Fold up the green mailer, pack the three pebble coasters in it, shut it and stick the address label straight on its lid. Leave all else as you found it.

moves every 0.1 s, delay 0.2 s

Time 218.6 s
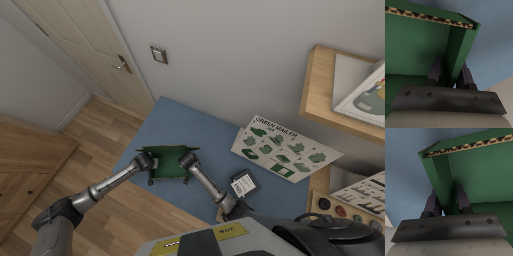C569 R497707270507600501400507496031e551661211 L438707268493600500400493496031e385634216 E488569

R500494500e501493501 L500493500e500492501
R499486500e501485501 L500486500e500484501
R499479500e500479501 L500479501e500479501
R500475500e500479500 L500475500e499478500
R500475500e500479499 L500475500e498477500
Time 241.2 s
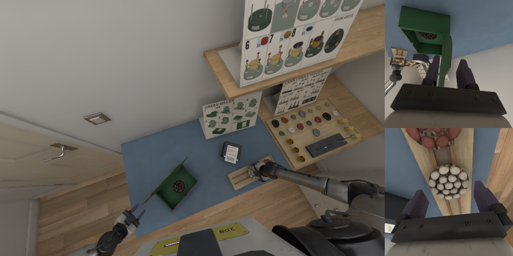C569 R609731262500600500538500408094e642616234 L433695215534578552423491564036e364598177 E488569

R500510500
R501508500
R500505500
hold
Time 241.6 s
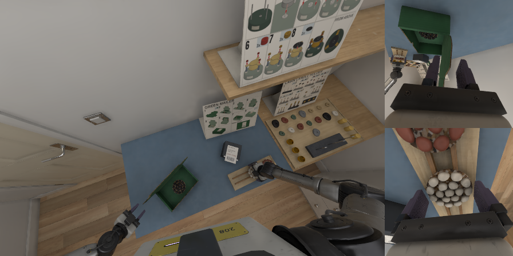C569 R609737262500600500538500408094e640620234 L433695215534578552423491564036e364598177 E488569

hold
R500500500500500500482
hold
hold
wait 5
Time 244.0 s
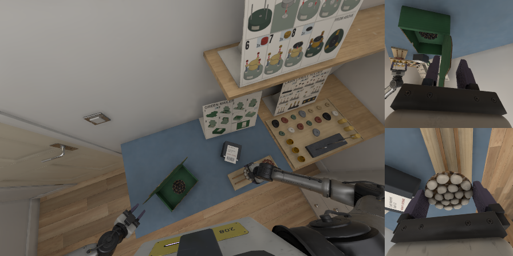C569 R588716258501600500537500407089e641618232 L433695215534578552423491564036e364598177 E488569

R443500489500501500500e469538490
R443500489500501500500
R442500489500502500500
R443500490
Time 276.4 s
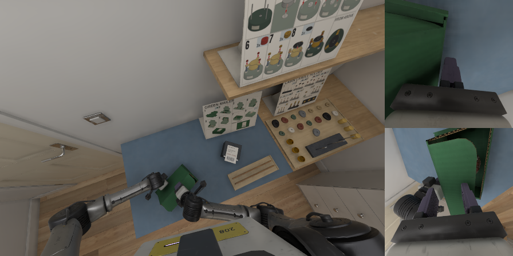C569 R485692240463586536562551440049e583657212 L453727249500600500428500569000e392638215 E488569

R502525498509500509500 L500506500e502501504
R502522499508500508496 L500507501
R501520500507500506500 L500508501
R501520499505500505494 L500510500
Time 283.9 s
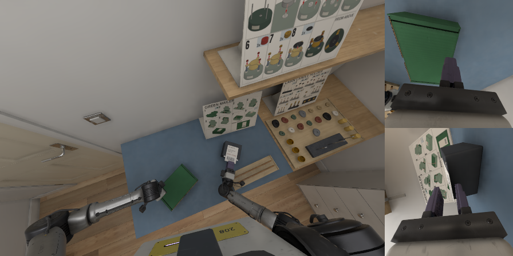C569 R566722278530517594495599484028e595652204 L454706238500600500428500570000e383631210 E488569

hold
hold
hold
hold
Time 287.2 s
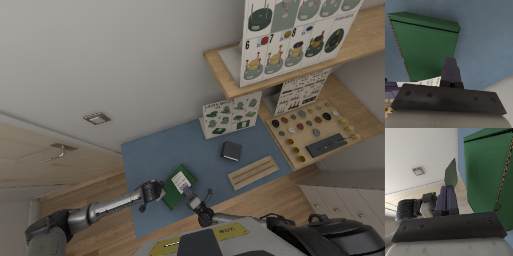C569 R486705237433517572512599487000e586655203 L454706238500600500428500570000e383631210 E488569

hold
R500501500
hold
R500502500 L501500501
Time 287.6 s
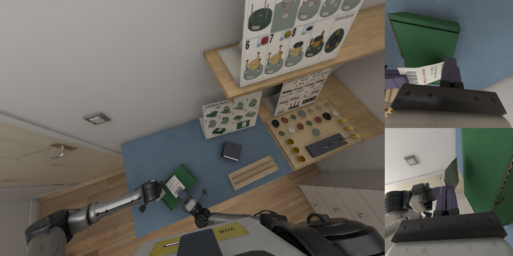C569 R482708235429517568512599488000e584656205 L454706238500600500428500570000e383631210 E488569

R500509500 L505501504
R500516500 L511502508
R501517500 L517503513
R502515499 L522504517500499500500
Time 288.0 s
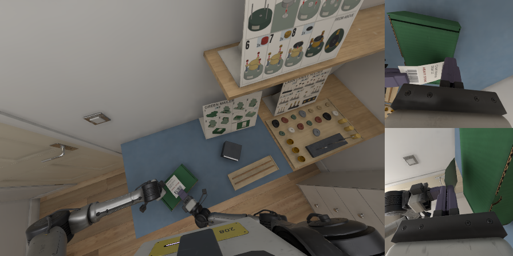C569 R482710235429517568512599488000e582656206 L455707239500600500428500570000e385632212 E488569

R503513498 L524508518
R502511498 L522511516
R502510498 L516513511
R502510499 L509514506
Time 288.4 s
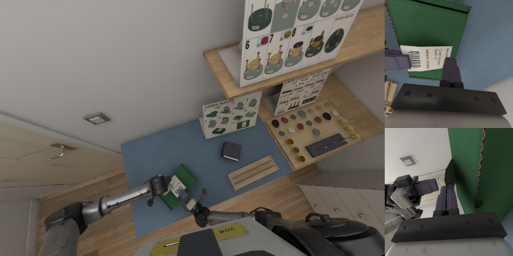C569 R483716234429517568512599488000e579657208 L464709246500600500428500569000e393638217 E488569

R501506499 L503516502e508504504
L501518501
L500520501
L501520499
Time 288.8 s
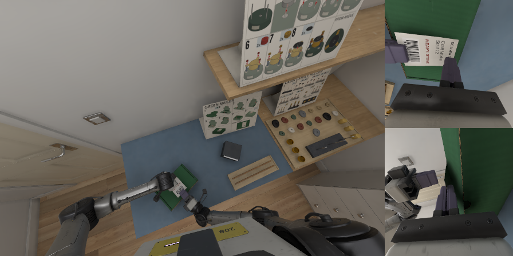C569 R483719234429517568512599488000e577657208 L468716248500600500428500569000e398641219 E488569

L500515499
L500509500
L500505500
R500500500500500500514 L500504500
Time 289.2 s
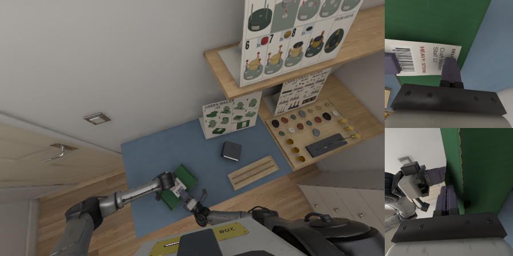C569 R484719234429517568512599488000e577658208 L468723248500600500428500569000e400643219 E488569

L500504500
hold
hold
hold
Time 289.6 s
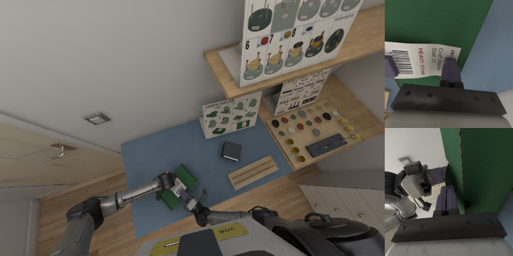C569 R483720234429517568512599488002e577658208 L468724248500600500428500569000e400643219 E488569

hold
hold
hold
R501499499
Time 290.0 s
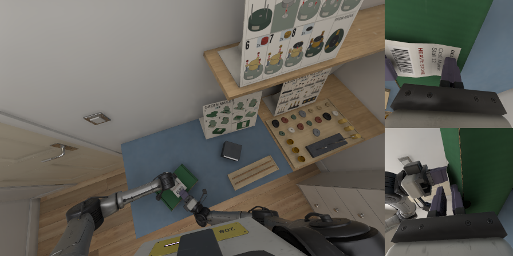C569 R483720234429517568512599488015e577658208 L468724248500600500428500569000e400643219 E488569

R506499494
R512499489
R518499483
R520500481500498500500
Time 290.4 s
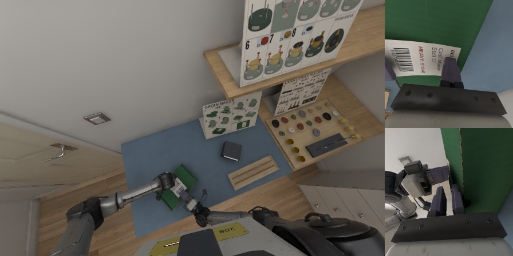C569 R485719232429517568512599488015e579657207 L468724248500600500428500569000e400643219 E488569

R515506483500490500500
R509512488500482500500
R503516493500477500500
R500517495500477500500
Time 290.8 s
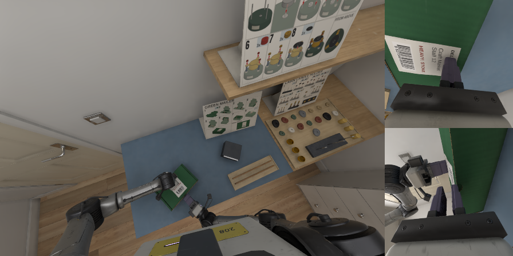C569 R491721225423517561513599489015e586656210 L468724248500600500428500569000e400643219 E488569

R499515498500481499500
R499511499500486499500
R497506501500492500500
R495503504 L501503499
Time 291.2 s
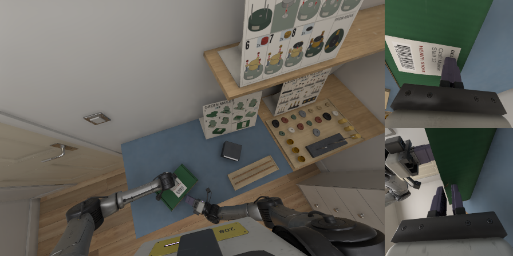C569 R491727223408517536516598494015e585657222 L468724248500600500428500569000e400643219 E488569

L505504496
L509504491
L514504486
R500500500 L517504484
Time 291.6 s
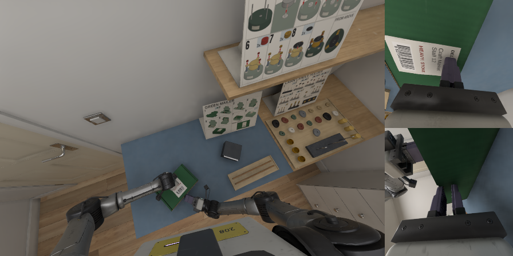C569 R490728224407517532516599495015e583657224 L468724248499600501428499569000e401643218 E488569

L514504486
L516504484
L517504483
L517504484
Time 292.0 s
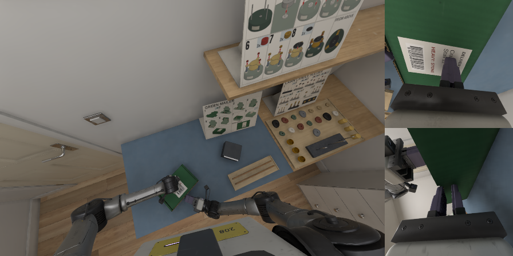C569 R490728224407517532516599495015e584657224 L473724244499600501428498569000e404646216 E488569

L516504484
L516504484
L516504483
L517504483e509506497
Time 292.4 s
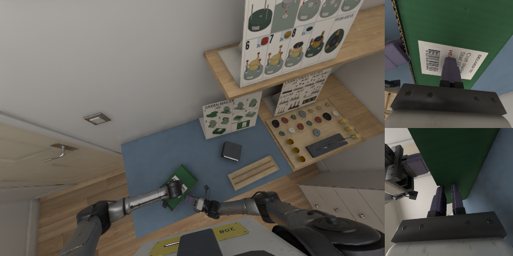C569 R490728224407517532516599495015e584657224 L478724239499600501428498569000e407648214 E488569

L516504483e509505498
L515504485
L510504489
hold
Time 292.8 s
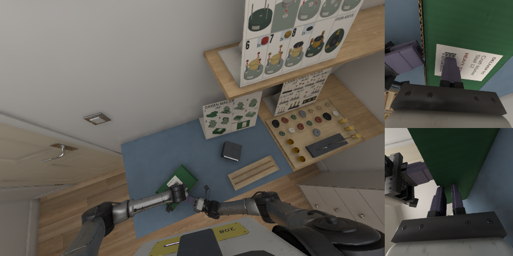C569 R490728224407517532516599495015e584657224 L484724234499600501428498569000e411650213 E488569

hold
R506499498500500500504 L502495497499500499510
R513498496500500500515 L501486497499500499520
R523495494 L496479497
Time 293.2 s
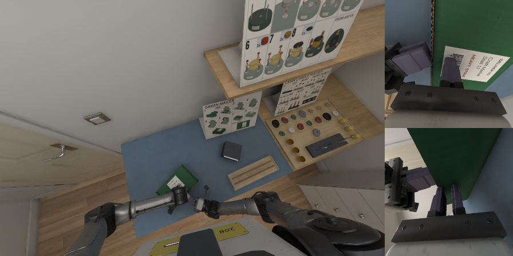C569 R490728224407517532516599495015e584657224 L485724232499600501428499569000e411650212 E488569

R526491495500500500526 L491477496500500500533
R524488498 L487481492
R519485502500500500525 L484486489500500500529
R513484506 L481488488
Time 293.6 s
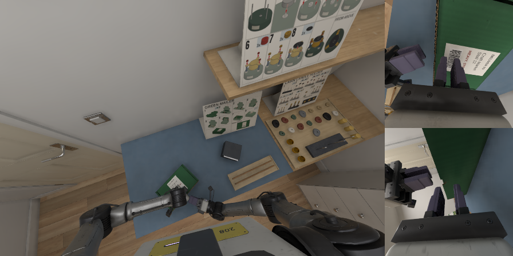C569 R500725222407517532516598495032e594654224 L483716230500600500428500569021e406647211 E488569

R511485506500500500518 L482488488500500500524
R510486507 L482488489
R509485507500500500513 L482489489500500500518
R509485508 L482489488
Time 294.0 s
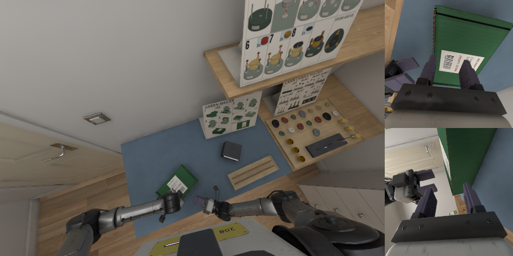C569 R505719224407518532517598494063e603651226 L475710225500600500428500569057e397643207 E488569

R509486507500500501513 L482488487500500500516e482487494
R509486507 L482488488
R508485507500500500512 L482488489500500500515
R509485508 L482489488
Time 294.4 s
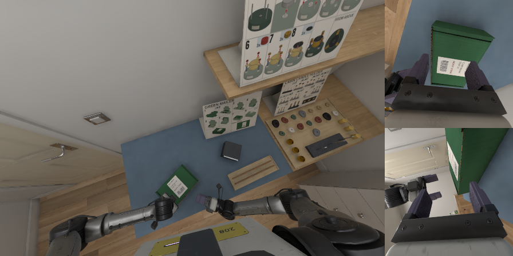C569 R509713227407517532516598494085e610647228 L468705220500600500428500569083e389638203 E488569

R510486507 L483489488
R509486507 L484489489
R507488506 L486491490
R504493504 L491495494
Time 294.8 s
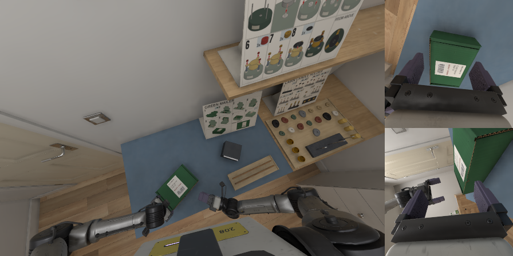C569 R513706230407518532517598494094e616643230 L460700216500600500428500569094e382631199 E488569

hold
hold
hold
R500500500
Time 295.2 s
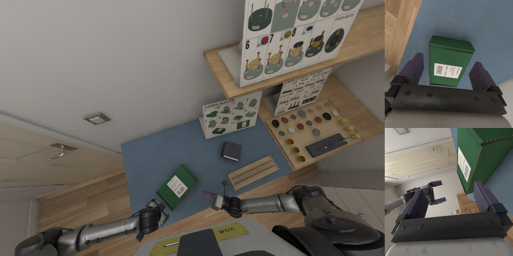C569 R514704231407518532517598494094e618642231 L457698213500600500428500569094e380629198 E488569

hold
hold
hold
hold
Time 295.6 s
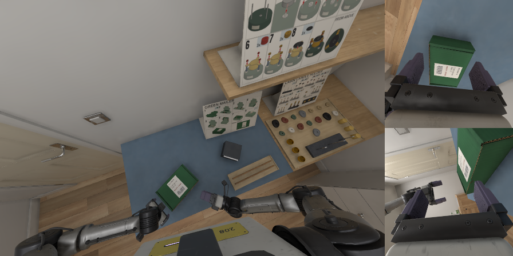C569 R514704231407518532517598494094e618642231 L457698214500600500428500569094e380629198 E488569

hold
hold
hold
hold
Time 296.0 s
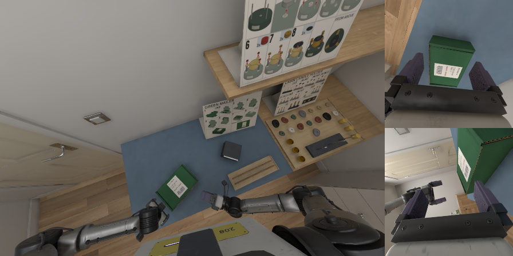C569 R514704231407518532517598494094e618642231 L457698214500600500428500569094e380629198 E488569

done
